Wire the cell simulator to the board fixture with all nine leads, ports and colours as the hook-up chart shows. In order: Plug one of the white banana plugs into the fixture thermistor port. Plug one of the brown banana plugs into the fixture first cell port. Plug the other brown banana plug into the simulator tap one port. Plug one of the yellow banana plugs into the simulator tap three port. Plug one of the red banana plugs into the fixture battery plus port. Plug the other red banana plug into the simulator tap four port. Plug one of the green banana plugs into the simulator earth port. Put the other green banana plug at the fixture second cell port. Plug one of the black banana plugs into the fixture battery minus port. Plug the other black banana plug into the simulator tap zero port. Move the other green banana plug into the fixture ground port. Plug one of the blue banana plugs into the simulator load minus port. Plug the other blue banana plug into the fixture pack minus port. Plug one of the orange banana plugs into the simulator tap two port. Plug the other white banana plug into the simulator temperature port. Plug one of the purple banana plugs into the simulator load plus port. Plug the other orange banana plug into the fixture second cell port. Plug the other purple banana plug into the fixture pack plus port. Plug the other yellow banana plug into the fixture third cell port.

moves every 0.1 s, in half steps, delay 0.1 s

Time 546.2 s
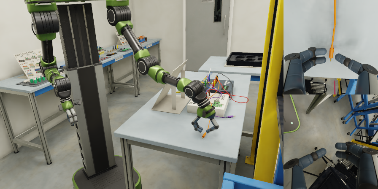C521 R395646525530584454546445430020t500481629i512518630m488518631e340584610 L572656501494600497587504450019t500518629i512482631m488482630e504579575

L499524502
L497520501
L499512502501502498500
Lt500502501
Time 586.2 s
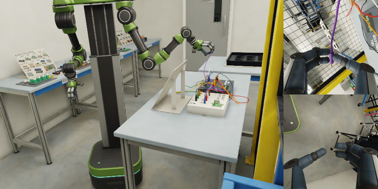C521 R363648625503584445504445416020t500481629i512518630m488518631e360586727 L619580640580537453501578562006t500513628i512490631m488491630e507598667

L479536463445506532500
L477540463441508537500t500495498m500503499
L476540464441510543500t500494497i500506496m500504498
L476540464442512546500t500493496i500507496m500505498
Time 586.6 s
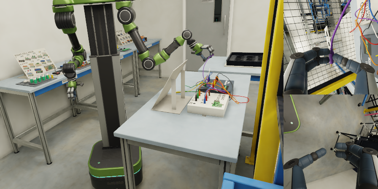C521 R363649625503584445504445416020t500481629i512518630m488518631e360586727 L616586633572533439486593534006t500513628i512490631m488491631e506599669

L478538465445512549500
L479538468449510550500t500492496
L482536471450508553500m500505497
L482536473452506555500
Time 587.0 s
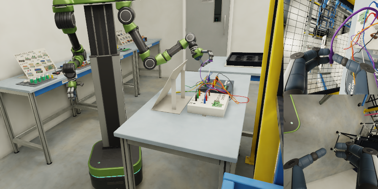C521 R363648625503584445504445416020t500481629i512518630m488518631e360586727 L612593627559530425460591505005t500512628i512490630m488491631e508598671

L479536474454506556500t500494497
L477538475455504557500t500496498i500505497m500504498
L470538475457504557500
L466542476457502559500
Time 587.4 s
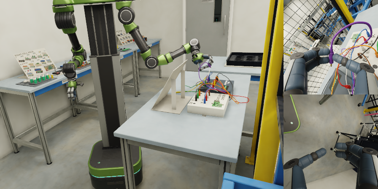C521 R363648625503584445504445416020t500481629i512518630m488518631e360586727 L609600622547525416432571483005t500513628i512490630m488491631e511597673

L460544476455502559500
L453548476454500556500
L449550476454500554500
L446556479455498550500
